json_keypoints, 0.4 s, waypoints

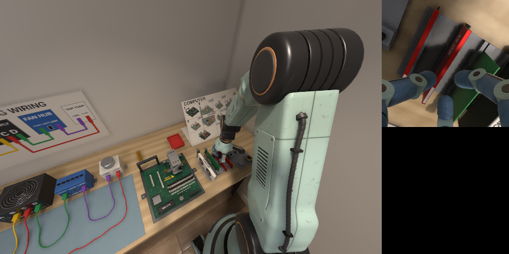R 310 -159 78, 0 0 -100, 0 100 0, 24, tips 0 -20 146, 17 10 146, -17 10 146. Base. Camera 43 172 697, 63 -33 -70, -47 -88 0
{"arm": {"points": [310.4, -158.8, 198.1, 310.2, -180.5, 78.0, 310.2, -136.6, 78.1], "thumb": [0.0, -19.9, 146.3], "index": [17.4, 9.9, 146.4], "middle": [-17.3, 9.7, 146.0]}, "base": [0.0, 0.0, 0.000]}

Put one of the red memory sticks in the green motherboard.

{"arm": {"points": [312.3, -154.4, 165.4, 310.9, -180.7, 46.3, 310.3, -137.2, 44.7], "index": [16.7, 9.6, 146.5], "middle": [-17.3, 9.6, 146.0]}, "base": [0.1, 0.1, 0.000]}
